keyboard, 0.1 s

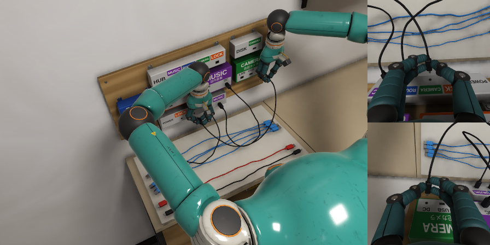R 237 741 934, -3 99 10, -85 2 -52, 6, tips 0 -13 144, 12 10 146, -12 10 146. L -27 826 815, -4 99 9, -95 -1 -31, 6, tips 0 12 145, 12 -11 146, -12 -11 146. Base. Camera 980, -8 71 70, 99 11 0

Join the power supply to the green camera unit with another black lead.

R> x6 L> x6
